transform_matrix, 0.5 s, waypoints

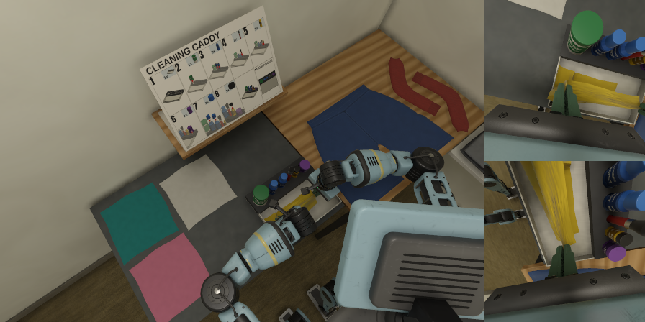R 460 -207 133, 1 0 -100, 100 1 1, 2. L 465 -19 149, 31 1 -95, 2 -100 -1, 3. Base. Camera 369 233 1210, 32 -24 -92, -60 -80 0
right matrix: -0.013 1.000 0.011 0.460 1.000 0.013 -0.002 -0.207 -0.002 0.011 -1.000 0.133; gripper: 0.002
left matrix: 0.950 0.017 0.312 0.465 0.014 -1.000 0.011 -0.019 0.312 -0.006 -0.950 0.149; gripper: 0.003
base: 0.000 0.000 0.000

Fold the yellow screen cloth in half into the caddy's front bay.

right matrix: -0.004 1.000 0.006 0.454 1.000 0.004 -0.009 -0.204 -0.009 0.006 -1.000 0.188; gripper: 0.000
left matrix: 0.923 0.006 0.385 0.456 0.002 -1.000 0.011 -0.018 0.385 -0.010 -0.923 0.212; gripper: 0.000
